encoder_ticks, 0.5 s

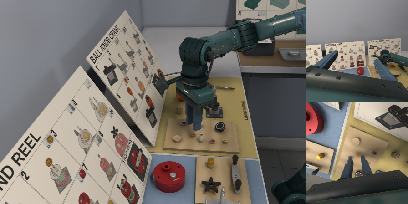R joints 72 16 -63 68 -114 102 31, 565 -106 55, 0 1 -100, 23 -97 -1, 24. L joints 70 47 -25 124 -119 75 17, 498 167 409, 85 -47 -24, -52 -82 -24, 110. Torso joints 366. Camera 800 538 546, -16 -84 -52, -97 22 -5
2872,2235,1329,2816,749,3211,2404,24,2842,2585,1762,3457,693,2907,2237,110,366

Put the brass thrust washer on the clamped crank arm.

2857,2240,1322,2817,742,3193,2401,24,2842,2585,1761,3457,693,2907,2237,110,366
